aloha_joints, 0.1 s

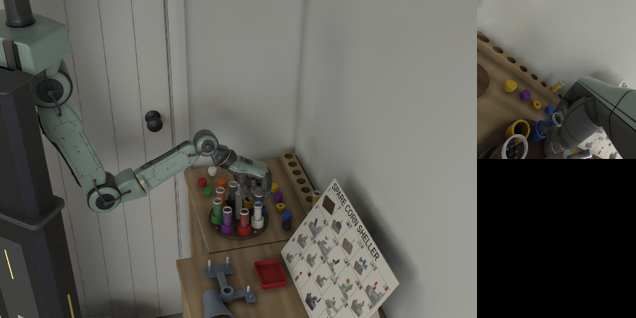R joints 43 8 106 -20 -69 15, 460 -442 89, -2 -24 -97, 48 -85 20, 15, tips 19 32 149, 21 78 150, 9 54 75, -13 52 68. Torso joints 667. Base. Camera -1024 -1097 1415, 72 36 -59, 45 -89 1
[0.756, 0.145, 1.846, -0.357, -1.203, 0.253, 0.13, 0.019, 0.032, 0.149, 0.021, 0.078, 0.150, 0.009, 0.054, 0.075, -0.013, 0.052, 0.068, 0.667, 0.000, 0.000, 0.000]

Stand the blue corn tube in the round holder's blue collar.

[0.756, 0.145, 1.842, -0.357, -1.197, 0.254, 0.17, 0.019, 0.027, 0.149, 0.020, 0.082, 0.150, 0.009, 0.054, 0.077, -0.013, 0.051, 0.069, 0.667, 0.000, 0.000, 0.000]
